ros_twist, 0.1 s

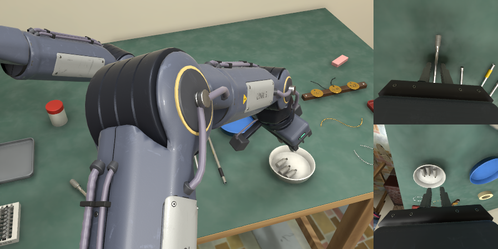R 698 -215 79, 41 -24 -88, 50 87 0, 21. L 621 133 13, 0 0 -100, 58 -82 0, 24. Camera 131 -233 655, 65 29 -70, 38 -92 -2

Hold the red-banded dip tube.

right_twist: {linear: {x: 0.000, y: 0.000, z: 0.000}, angular: {x: 0.00, y: 0.00, z: 0.00}}
right_gripper: {position: 0.021}
left_twist: {linear: {x: 0.000, y: 0.000, z: 0.000}, angular: {x: 0.00, y: 0.00, z: 0.00}}
left_gripper: {position: 0.000}
